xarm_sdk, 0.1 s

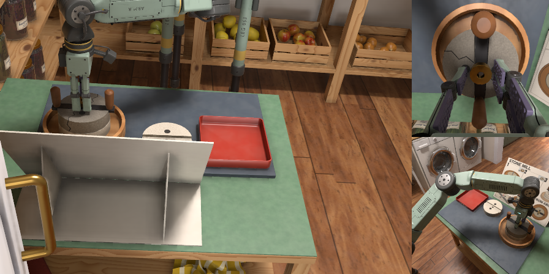R 781 -225 125, 0 0 -100, 97 22 0, 42. Camera 1773 158 886, -77 -5 -64, -14 99 10
arm.set_servo_cartesian([780.9, -225.4, 124.5, 179.9, 0.2, 102.9])
arm.set_gripper_position(297)

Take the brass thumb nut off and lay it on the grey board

arm.set_servo_cartesian([780.2, -224.7, 124.5, 180.0, 0.0, 78.6])
